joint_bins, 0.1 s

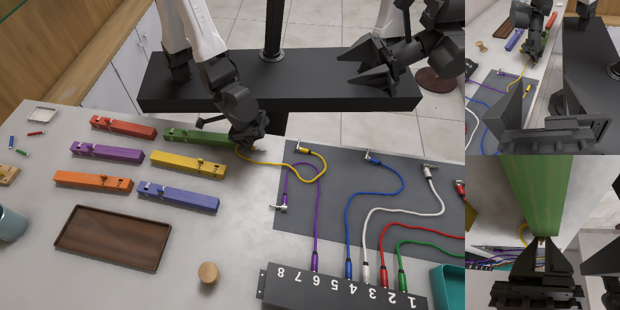R joints 37 11 135 7 72 -32, 307 -76 12, 15 50 -85, -96 29 0, 12. L joints -7 -26 141 65 30 93, 236 152 227, 12 -86 -50, -99 -15 3, 75. Camera 740 -67 641, -54 -7 -84, -4 100 -6

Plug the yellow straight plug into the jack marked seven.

128 128 127 132 128 131 8 128 128 128 128 128 128 255
